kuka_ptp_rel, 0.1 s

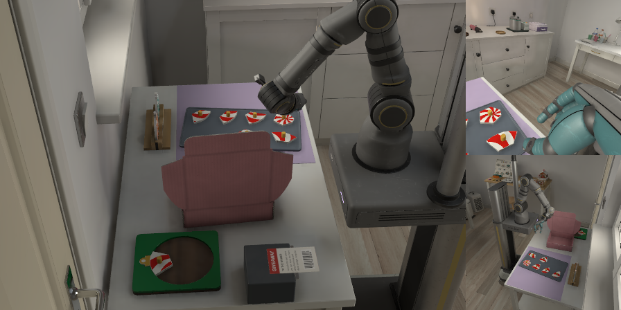R joints 7 8 5 135 134 -72 16, 289 -164 192, 22 -53 -82, -93 -38 0, 14, tips 13 20 105, 13 58 105, 6 36 62. Torso joints 577. Base. Camera 497 1240 1200, -3 -77 -64, -100 5 -1

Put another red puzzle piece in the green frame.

PTP_REL {A1 -0.03, A2 4.77, A3 -1.36, A4 0.90, A5 -4.33, A6 3.17, A7 6.07}
GRIP(14.3)
